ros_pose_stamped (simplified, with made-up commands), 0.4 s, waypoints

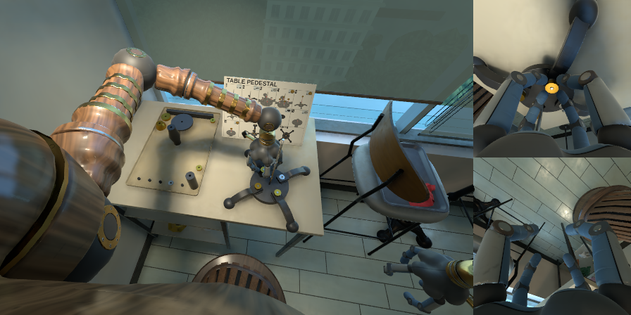R 304 -500 934, 0 0 -100, 0 100 0, 80, tips 0 -50 179, 50 0 179, 0 50 179, -50 0 179. L 561 46 930, -8 -7 -99, 93 36 -10, 33, tips 0 26 179, 26 0 179, 0 -26 179, -27 0 179. Base. Camera 102 20 1701, 52 17 -84, 31 -95 0
right_pose: {position: {x: 0.3036, y: -0.4996, z: 0.9335}, orientation: {x: 0.000, y: -1.000, z: 0.000, w: 0.001}}
right_gripper: {position: 0.0796}
right_thumb: {thumb_x: 0.0000, thumb_y: -0.0497, thumb_z: 0.1791}
right_index: {index_x: 0.0495, index_y: 0.0000, index_z: 0.1791}
right_middle: {middle_x: 0.0000, middle_y: 0.0495, middle_z: 0.1791}
right_ring: {ring_x: -0.0495, ring_y: 0.0000, ring_z: 0.1791}
left_pose: {position: {x: 0.5614, y: 0.0457, z: 0.9298}, orientation: {x: -0.563, y: -0.825, z: 0.050, w: 0.013}}
left_gripper: {position: 0.0331}
left_thumb: {thumb_x: 0.0000, thumb_y: 0.0263, thumb_z: 0.1787}
left_index: {index_x: 0.0265, index_y: 0.0000, index_z: 0.1786}
left_middle: {middle_x: -0.0004, middle_y: -0.0264, middle_z: 0.1791}
left_ring: {ring_x: -0.0267, ring_y: 0.0001, ring_z: 0.1791}
base: {forward: 0.0000, left: 0.0000, turn_left: 0.000}

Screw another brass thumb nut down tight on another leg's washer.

right_pose: {position: {x: 0.3038, y: -0.4991, z: 0.9336}, orientation: {x: 0.000, y: -1.000, z: 0.000, w: 0.000}}
right_gripper: {position: 0.0794}
right_thumb: {thumb_x: 0.0000, thumb_y: -0.0496, thumb_z: 0.1792}
right_index: {index_x: 0.0496, index_y: 0.0000, index_z: 0.1792}
right_middle: {middle_x: 0.0000, middle_y: 0.0496, middle_z: 0.1792}
right_ring: {ring_x: -0.0496, ring_y: 0.0000, ring_z: 0.1792}
left_pose: {position: {x: 0.5613, y: 0.0453, z: 0.9287}, orientation: {x: -0.565, y: -0.824, z: 0.050, w: 0.013}}
left_gripper: {position: 0.0304}
left_thumb: {thumb_x: 0.0000, thumb_y: 0.0239, thumb_z: 0.1787}
left_index: {index_x: 0.0246, index_y: 0.0000, index_z: 0.1787}
left_middle: {middle_x: -0.0003, middle_y: -0.0234, middle_z: 0.1792}
left_ring: {ring_x: -0.0243, ring_y: 0.0000, ring_z: 0.1790}
base: {forward: -0.0003, left: -0.0002, turn_left: 0.000}
